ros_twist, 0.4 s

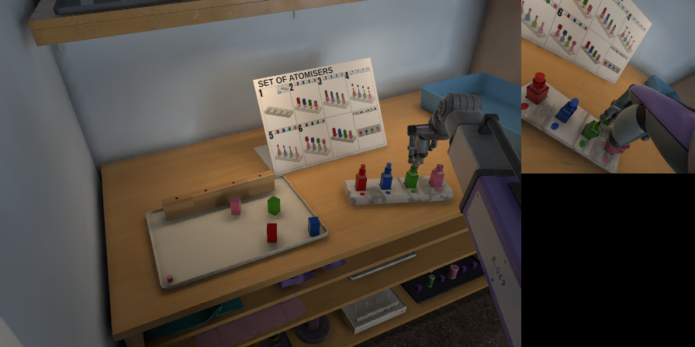R 530 -505 910, 0 0 -100, 76 -65 -1, 4, tips 15 37 122, 23 55 121, 6 57 123, -8 29 66, -17 30 59. Base. Camera 170 331 1466, 63 -52 -57, -66 -75 -5

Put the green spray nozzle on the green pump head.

twist: {linear: {x: 0.000, y: -0.001, z: -0.008}, angular: {x: 0.00, y: 0.00, z: 0.00}}
gripper: {position: 0.000}
thumb: {thumb_x: 0.000, thumb_y: 0.012, thumb_z: -0.003}
index: {index_x: -0.003, index_y: -0.009, index_z: -0.002}
middle: {middle_x: -0.002, middle_y: -0.004, middle_z: -0.001}
ring: {ring_x: 0.000, ring_y: -0.001, ring_z: -0.005}
little: {little_x: 0.000, little_y: 0.002, little_z: -0.003}
cmd_vel: {linear: {x: 0.000, y: 0.000}, angular: {z: 0.000}}
